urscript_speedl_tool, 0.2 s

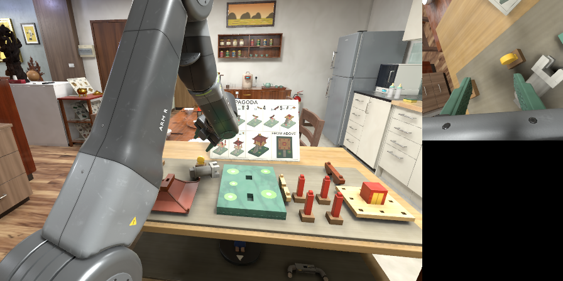R -34 292 783, -32 73 60, 67 62 -40, 58. Base. Camera 1299, 0 34 94, 100 0 0

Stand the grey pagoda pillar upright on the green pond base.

speedl(in_tool([0.003, 0.035, 0.006, 0.08, -0.42, 0.56]), a=5)
rq_move(120)
set_base([0.000, 0.000, 0.00])
